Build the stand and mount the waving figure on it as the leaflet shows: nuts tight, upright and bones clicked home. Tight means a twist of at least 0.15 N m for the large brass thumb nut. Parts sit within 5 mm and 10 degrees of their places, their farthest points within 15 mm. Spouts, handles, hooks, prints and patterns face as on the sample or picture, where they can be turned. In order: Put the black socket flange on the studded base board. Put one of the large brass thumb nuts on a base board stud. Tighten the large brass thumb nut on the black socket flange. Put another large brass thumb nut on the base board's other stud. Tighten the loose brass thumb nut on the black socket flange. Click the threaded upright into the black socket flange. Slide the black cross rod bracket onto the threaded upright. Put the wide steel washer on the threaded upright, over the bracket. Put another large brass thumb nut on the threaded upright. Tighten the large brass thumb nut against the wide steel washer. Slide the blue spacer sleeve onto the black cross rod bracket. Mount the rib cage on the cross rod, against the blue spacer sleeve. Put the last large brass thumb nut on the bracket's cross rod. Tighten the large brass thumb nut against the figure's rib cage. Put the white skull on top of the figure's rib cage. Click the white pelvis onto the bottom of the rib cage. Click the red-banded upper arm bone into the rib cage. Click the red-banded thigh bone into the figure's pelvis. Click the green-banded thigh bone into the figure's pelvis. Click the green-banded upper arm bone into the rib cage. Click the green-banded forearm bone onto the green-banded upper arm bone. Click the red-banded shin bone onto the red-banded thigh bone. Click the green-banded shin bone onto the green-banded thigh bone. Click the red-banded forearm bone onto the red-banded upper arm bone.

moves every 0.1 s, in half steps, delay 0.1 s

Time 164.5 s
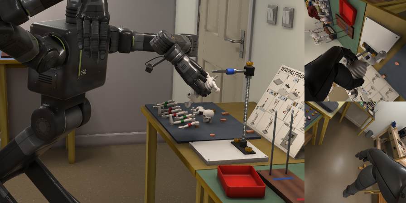C514 R465545550500600500510500401096t515488623i521606624m504606625r487607622l472604602e393532566 L542595683572553546468467589051t515486624i524421625m505418625r490457556l478459551e533567752

L456436422496510454500e500394387
L467432435494512452500e483386405
L481426449492514453500e470382429
L496428464490514455500e471404459
L509432476489516457500t501465491m501520495e479438486
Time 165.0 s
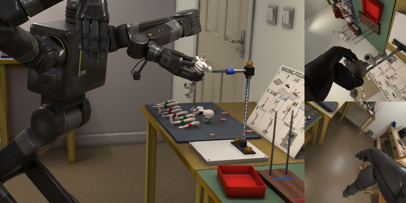C514 R465545550500600500510500401096t515488623i521606624m504606625r487607622l472604602e393532566 L535576666592519535467488594051t515486624i524421625m505418625r490457556l478459551e529539731

L515444486490516463500
L520456496491514469500
L525468501493508479500
L528482504498504490500t503466492i498516498
L522492505499502496500
